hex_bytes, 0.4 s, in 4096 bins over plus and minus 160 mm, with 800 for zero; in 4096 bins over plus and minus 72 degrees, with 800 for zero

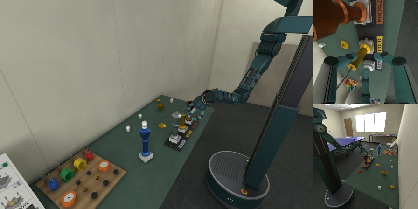R 238 556 870, -42 91 6, 32 21 -92, 49, tips 0 -33 153, 28 16 152, -29 17 152. Base. Camera 697, 0 47 88, 100 -1 0

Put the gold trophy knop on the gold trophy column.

8097B55E67F8773899AA9800800800800800800800800800800800800
